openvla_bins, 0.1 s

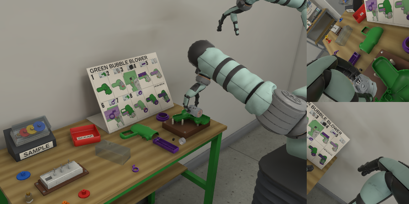R 319 -305 1240, -2 90 43, -59 -35 72, 81, tips 13 -10 103, 18 89 104, 3 90 105. L 168 24 1267, 8 87 49, 81 -34 47, 33, tips 13 -16 104, 17 -62 105, 3 -62 105. Base. Camera 674, 2 -90 -43

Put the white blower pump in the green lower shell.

128 128 128 128 128 128 255 128 128 128 128 128 128 128 128 128 139 125 136 128 124 126 57 128 128 128 128 128 128 128 128 128 128 128 128
